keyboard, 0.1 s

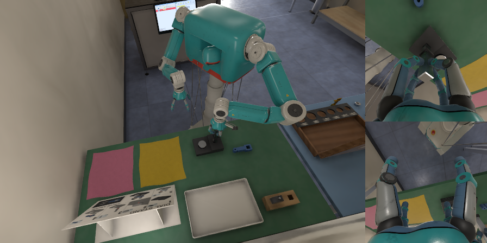R -69 832 737, 0 100 0, 64 0 -77, 126, tips 0 -73 123, 72 0 123, 0 72 123, -72 0 123. L 134 825 513, -1 100 2, 20 3 -98, 19, tips 0 14 122, 15 0 123, 0 -19 123, -18 0 123. Base. Camera 980, -6 81 58, 100 7 0

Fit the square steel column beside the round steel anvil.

L> r10 s1 z24 thumb 0 12 1 index 12 0 0 middle 0 -9 1 ring -9 0 1
